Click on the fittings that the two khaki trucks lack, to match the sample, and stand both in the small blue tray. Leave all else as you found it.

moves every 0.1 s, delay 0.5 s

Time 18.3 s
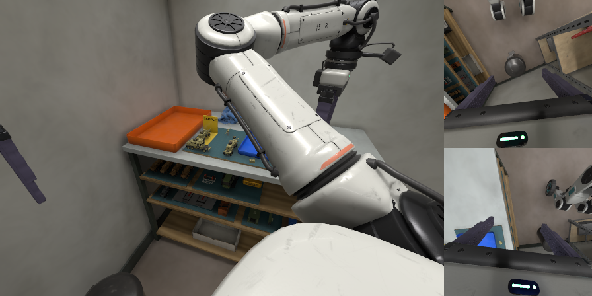C532 R568563363500600500441500419128e502508330 L412562294500600500441500419128e418502219 E445531

hold
B500500496
B500500486
B500500473
R502501500 L501500501 B500500460
B500500448
R501500500 L501500501 B500500439
R501500500 B500500432
B500500428
B500500427
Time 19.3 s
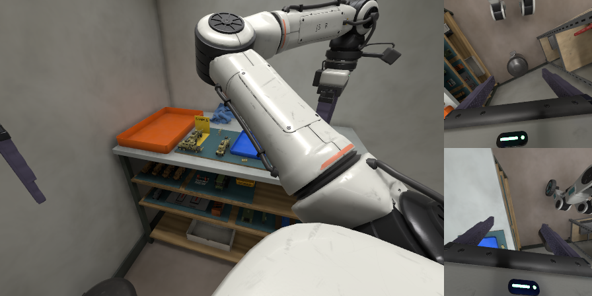C532 R568563363500600500441500419128e502508330 L412562294500600500441500419128e419502219 E445531

B500500428
L500500500 B500500431
B500500438
B500500447
B500500458
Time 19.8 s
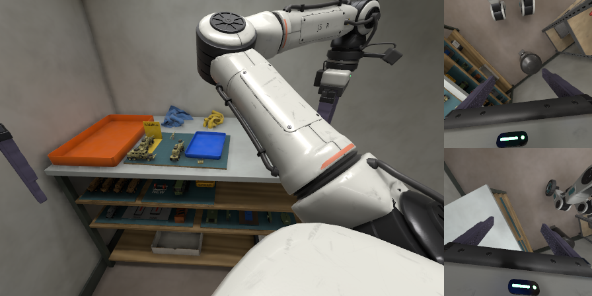C532 R569563363500600500441500419128e502507330 L412562294500600500441500419128e419502219 E445531

B500500470
R499500500 L499500499 B500500484
R498499500 B502500493
R498499500 L499500499 B507500491
B515500481
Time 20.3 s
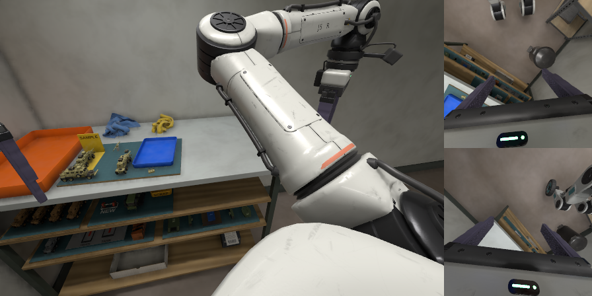C532 R569563363500600500441500419128e502507330 L412562294500600500441500419128e419502219 E445531

B524499469
R500501501 B532499459
B539498450
R501500500 L500500501 B546498442
R501501500 B551497435
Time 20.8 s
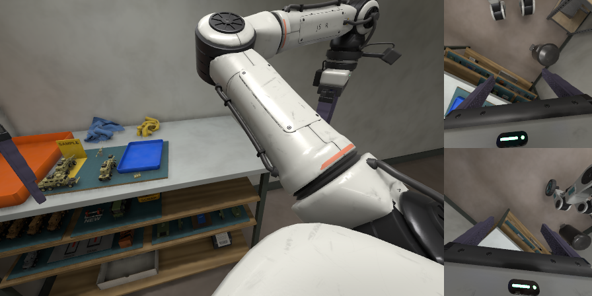C531 R568563363500600500441500419128e501508331 L412562294500600500441500419128e418502219 E445531

B555496429
B557496425
L501500501 B559496423
R501500500 B560496423
B559496424
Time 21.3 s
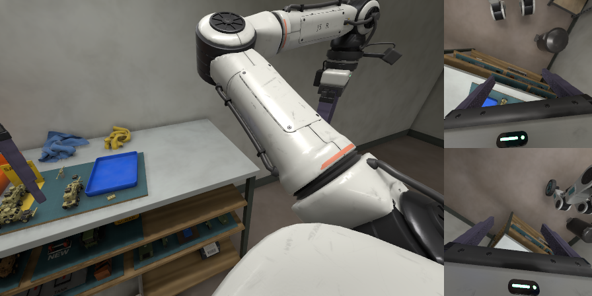C532 R569563363500600500441500419128e502507331 L412562294500600500441500419128e419502219 E445531

B557496426
B554496430
R500500500 B550496435
L500500500 B545497442
R500500500 B538498450
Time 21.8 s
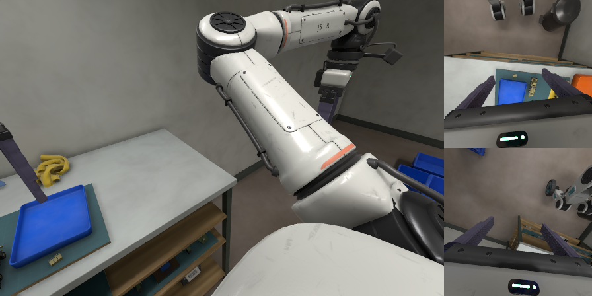C532 R569563363500600500441500419128e502507330 L413562294500600500441500419128e419502219 E445531

B531499460
B523500470
R500500500 L500499499 B515500480
B507500491
R499499500 L500499498
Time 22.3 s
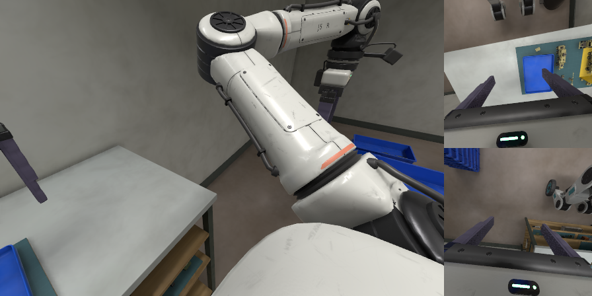C532 R569563363500600500441500419128e502507330 L413563294500600500441500419128e419502219 E445532

hold
hold
hold
hold
E510501
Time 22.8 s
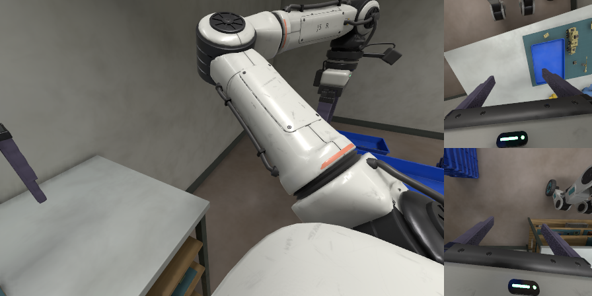C532 R568563363500600500441500419128e502508330 L412562293500600500441500419128e418502219 E445532

E532503
E562505
E593507
E620509
E641511
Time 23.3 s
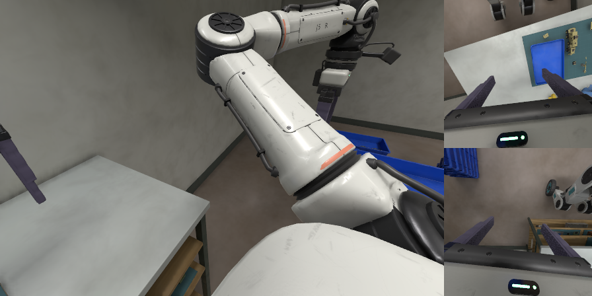C532 R569563363500600500440500420128e502508330 L413562294500600500440500420128e418502220 E446532

E654513
E659513
E654513
E641512
E620510
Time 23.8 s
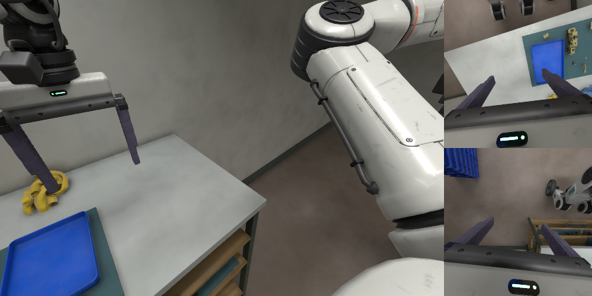C534 R626562312500600500409500459128e552507316 L456561328500600500409500459128e425501260 E475534

E593507
E560505
hold
hold
hold
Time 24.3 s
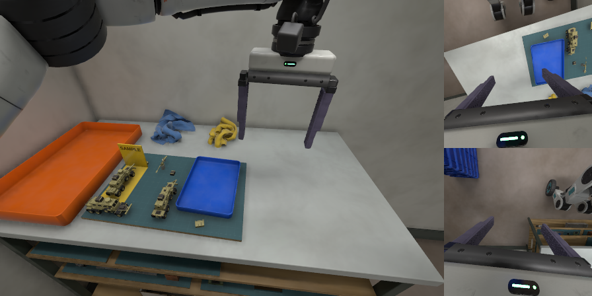C538 R648560194500600500407500538128e600505250 L543560328500600500407500537128e472500304 E521538

hold
hold
hold
L499501500500500500491
L492509500500498500500
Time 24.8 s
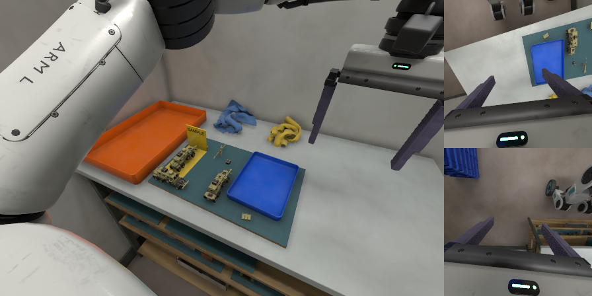C539 R638560164500600500417500556128e603505229 L563559317500600500417500556128e488499308 E533539

L483518501500496500474
L474527501500493500500
L468533500500492500482
L466536500500491500500
L465536500499491500483e470501514
L465537500499491500500
L465537500500491500483
L465538500500491501500
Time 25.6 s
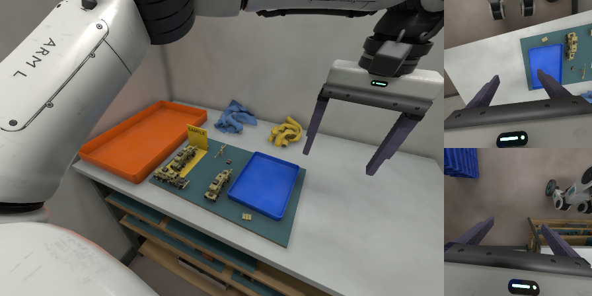C539 R638560164500600500417500556128e603505229 L556567317500600500414500551102e481499313 E533539

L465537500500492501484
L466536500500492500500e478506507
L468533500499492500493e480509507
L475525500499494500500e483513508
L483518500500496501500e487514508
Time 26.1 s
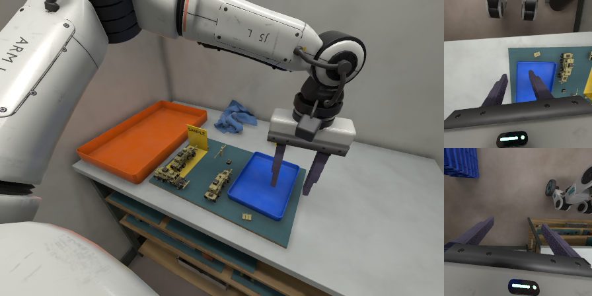C539 R638560164500600500417500556128e603505229 L535589318501600500406500533051e461501323 E533539

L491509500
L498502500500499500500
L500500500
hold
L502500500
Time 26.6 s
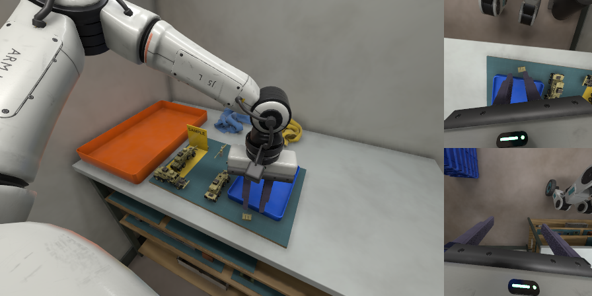C539 R638560164500600500417500556128e603505229 L519606318501600500402501520028e451507327 E533539

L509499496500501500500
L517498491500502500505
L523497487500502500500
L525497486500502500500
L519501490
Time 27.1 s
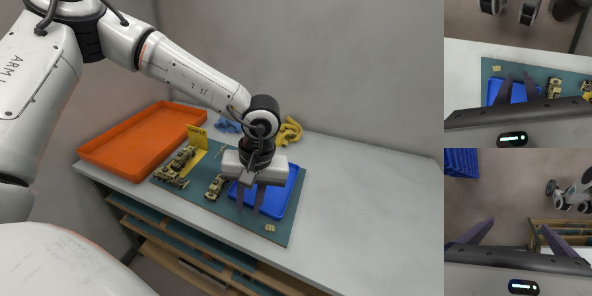C539 R638560164500600500417500556128e603505229 L517608318500600500402500519028e450508327 E533539

L510505495
L505504498500500500500
hold
hold
hold
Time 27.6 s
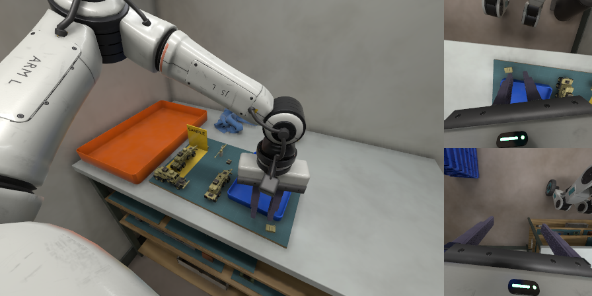C539 R638560164500600500417500556128e603505229 L527607312500600500402500522033e461508326 E533539

hold
hold
L503507498500502500500
L506514496500503500500
L505516497e511504499
L502514499e508503499
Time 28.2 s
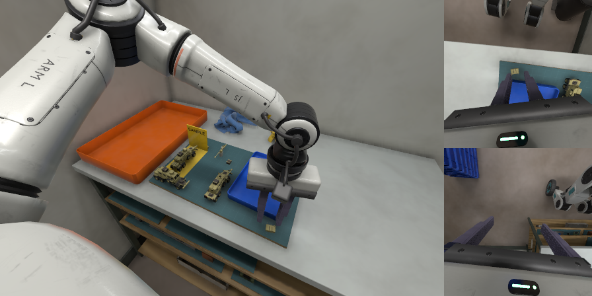C539 R638560164500600500417500556128e603505229 L529608311500600500402500522033e463508326 E533539

L500508500e502503501
hold
hold
L500500500500500499467
hold
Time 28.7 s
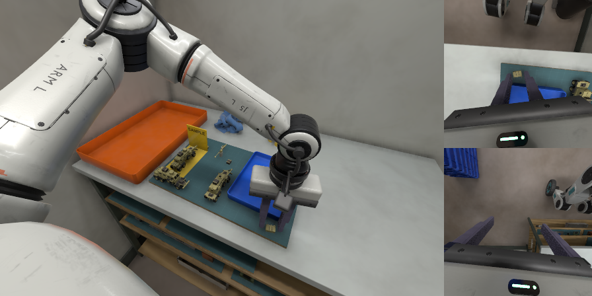C539 R638560164500600500417500556128e603505229 L531614310499600500403500525033e467511326 E533539

hold
hold
hold
hold
hold
